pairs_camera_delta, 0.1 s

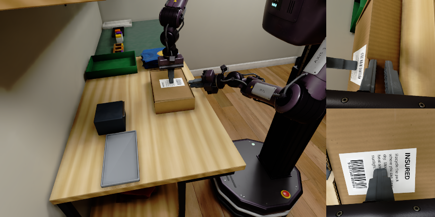R 39 -136 933, 6 79 61, -99 13 -7, 0. L 141 -122 951, -82 1 57, 42 68 60, 12. Base. Camera 548, -6 -78 -62

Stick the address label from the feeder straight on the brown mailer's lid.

R: position x=+21 y=-1 z=+2 rotation rx=-0.1 ry=+0.2 rz=-0.3 grip=+1 | L: position x=-1 y=+0 z=+0 rotation rx=-0.1 ry=+0.0 rz=+0.0 | base forward=+0 left=+0 turn_left=+0.0
